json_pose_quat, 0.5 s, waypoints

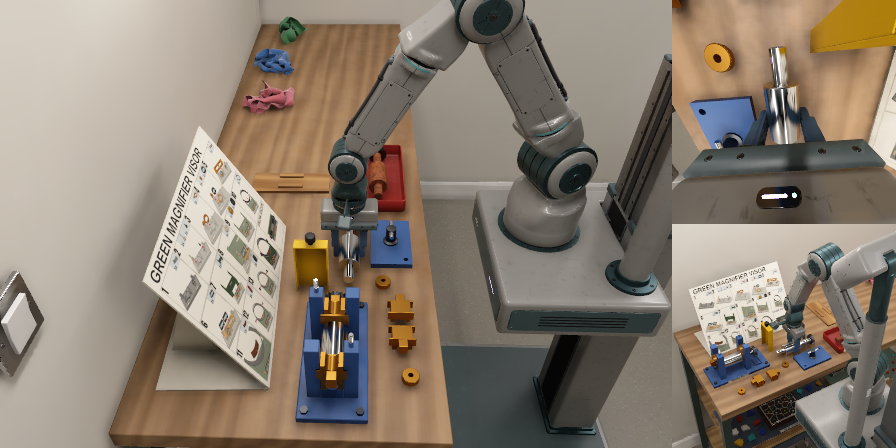R 454 51 884, 0 0 -100, 100 1 0, 43. Base. Camera 431 913 1684, 4 -76 -65, -100 -4 -2
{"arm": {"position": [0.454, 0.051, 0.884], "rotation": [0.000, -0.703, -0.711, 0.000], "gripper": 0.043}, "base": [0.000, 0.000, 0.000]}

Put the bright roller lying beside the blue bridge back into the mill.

{"arm": {"position": [0.455, 0.062, 0.960], "rotation": [0.001, -0.703, -0.711, 0.000], "gripper": 0.033}}
